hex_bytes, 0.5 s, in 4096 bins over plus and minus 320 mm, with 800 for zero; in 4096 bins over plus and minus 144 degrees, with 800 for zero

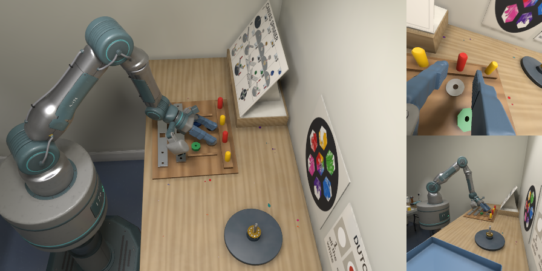R 38 1188 867, 81 56 -17, -15 -8 -99, 53. Base. Camera 1260, 0 80 60, 100 0 0

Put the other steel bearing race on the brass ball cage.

7937DF8388018027FC6A2800800800
